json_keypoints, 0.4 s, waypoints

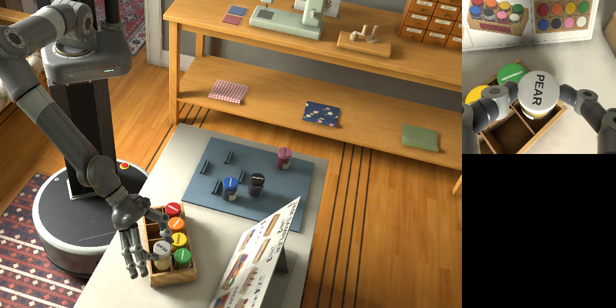R 799 100 922, 59 47 -66, 62 -78 0, 43, tips 0 -35 176, 30 100 175, 0 31 178, -30 98 176. Base. Camera 1603 -92 2087, -65 31 -69, 35 93 8
{"arm": {"points": [727.8, 44.1, 1000.7, 779.1, 125.1, 922.0, 818.1, 75.8, 921.8], "thumb": [0.0, -34.7, 175.5], "index": [30.3, 99.8, 174.7], "middle": [0.0, 31.5, 177.8], "ring": [-30.3, 98.0, 175.5]}, "base": [0.0, 0.0, 0.000]}

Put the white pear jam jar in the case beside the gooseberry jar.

{"arm": {"points": [726.9, 44.5, 950.1, 782.9, 119.8, 871.5, 812.9, 81.9, 871.4], "thumb": [0.0, -19.3, 171.6], "index": [30.3, 99.7, 174.8], "middle": [0.0, 9.5, 170.9], "ring": [-30.3, 97.9, 175.6]}}
